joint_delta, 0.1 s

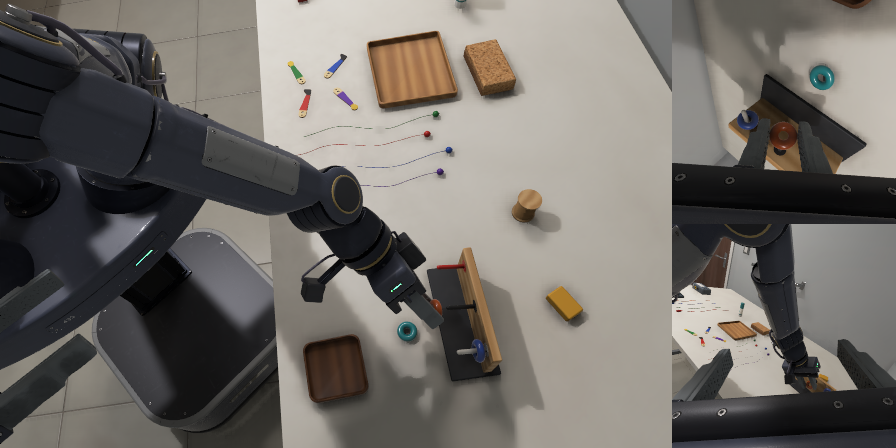R joints -15 16 -14 119 77 74 22, 377 -1 343, 1 100 -7, 91 2 41, 110. L joints -38 59 -66 113 124 27 -45, 559 288 79, 64 13 -76, -74 39 -55, 29. Torso joints 507. Camera 650 107 711, -38 27 -88, 71 70 -10

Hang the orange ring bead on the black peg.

L521496503485484502505471
